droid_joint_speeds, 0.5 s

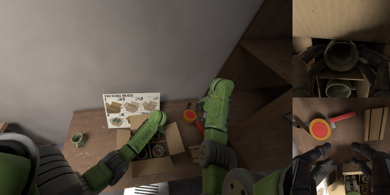R joints 16 -13 82 39 128 137 -76, 499 -316 258, 0 -1 -100, -99 -14 0, 39, tips 18 -28 147, 18 28 146, -18 28 146, -18 -28 146. L joints -36 -11 43 62 141 116 -78, 405 -33 91, 0 0 -100, 26 -97 0, 63, tips 19 40 147, 18 -39 147, -18 -39 147, -18 40 147. Torso joints 837. Base. Head 5 52. Camera 108 5 897, 61 5 -79, 9 -100 0

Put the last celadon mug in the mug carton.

[0.00, 0.00, 0.00, 0.00, 0.00, 0.00, 0.00, 0.69, 0.000, 0.000, 0.000, 0.000, 0.000, 0.000, 0.000, 0.000, 0.000, 0.000, 0.000, 0.000, 0.00, -0.07, 0.17, 0.05, -0.13, 0.23, -0.13, 0.49, 0.000, 0.000, 0.000, 0.000, -0.004, 0.000, 0.000, -0.004, 0.000, 0.000, 0.000, 0.000, 0.000, 0.000, 0.000, 0.000, 0.00, 0.00]
